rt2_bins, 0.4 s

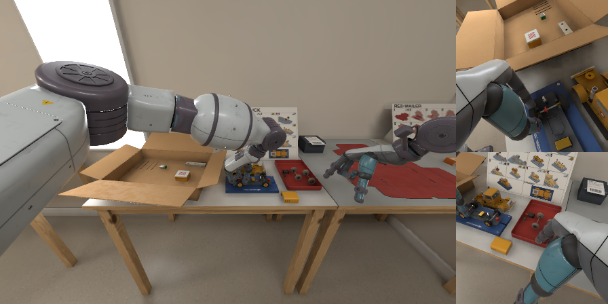R 680 -374 128, -17 42 -89, 98 7 -16, 85, tips 22 -13 152, 21 129 153, 9 54 93. L 797 -47 48, 14 -13 -98, 2 -99 14, 10, tips 21 -37 153, 23 -78 155, 9 -56 78. Base. Head 0 28. Camera 265 0 468, 88 0 -47, 0 -100 0

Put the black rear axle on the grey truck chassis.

0 128 128 128 128 128 128 73 128 128 128 128 128 128 128 128 128 128 128 127 128 128 128 255 128 128 128 128 128 128 128 128 128 128 128 128 128 128
